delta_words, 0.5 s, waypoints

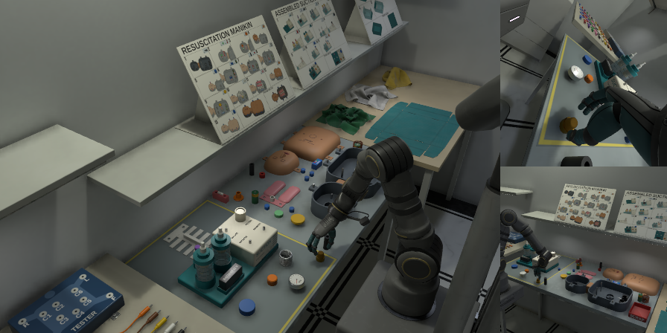R 219 970 1011, 0 100 0, -91 0 -42, 39, tips 13 13 105, 20 65 105, 5 65 105. Base. Camera 1018, 0 55 84, 100 0 0

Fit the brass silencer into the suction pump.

R left 1 down 34 close 13t500507500i500494500m500494500 B500500500
